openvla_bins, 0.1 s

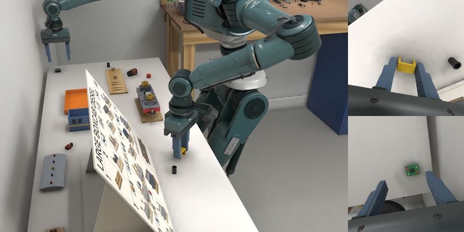R -484 -245 1589, 0 87 49, -97 11 -21, 67. L 20 97 1074, -1 87 49, -50 42 -76, 33. Base. Camera 1485, 0 -87 -49

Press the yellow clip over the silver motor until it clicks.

128 128 128 128 128 128 155 128 128 128 128 128 128 0 128 128 128
